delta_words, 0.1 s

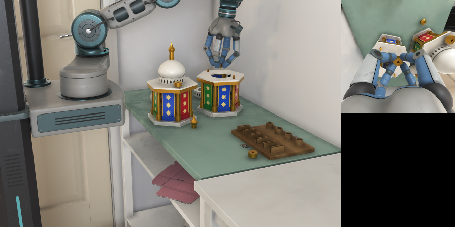R 168 351 1560, -12 99 1, -91 -11 41, 20, tips 0 -19 157, 19 0 157, 0 20 157, -20 0 157. Base. Camera 1304, 0 33 95, 100 1 0

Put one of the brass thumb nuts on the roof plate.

R left 14 up 4 away 34 ccw 6 close 15t500513494i479500488m500479489r521500489 B500500500
